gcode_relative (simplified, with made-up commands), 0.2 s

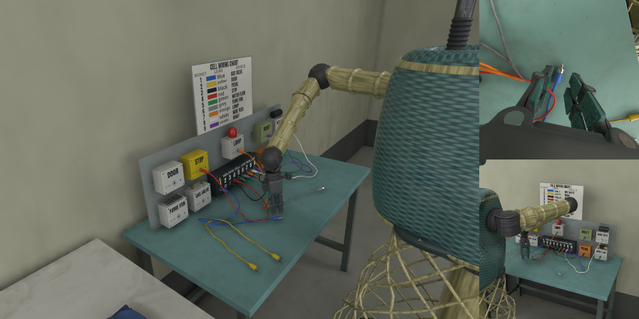R 557 12 65, -8 -6 -100, -71 70 1, 31. Base. Camera -26 971 775, 58 -71 -40, -79 -61 -3

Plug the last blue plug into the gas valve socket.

G91 G1 X-0.5 Y-1.0 Z-4.3 A0.4 B-0.3 C-0.3 S31.4
